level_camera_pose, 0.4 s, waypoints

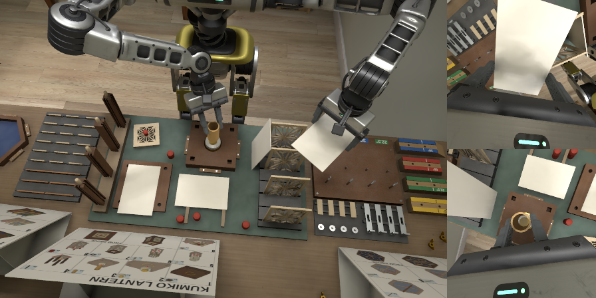R -11 774 463, 20 88 -43, -90 0 -43, 35. L 307 688 400, 0 100 0, -69 0 73, 103. Base. Camera 1746, 2 89 45, 100 -3 0
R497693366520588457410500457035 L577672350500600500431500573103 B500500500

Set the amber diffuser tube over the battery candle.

R497696366520588457410500457000 L577672350500600500431500573092
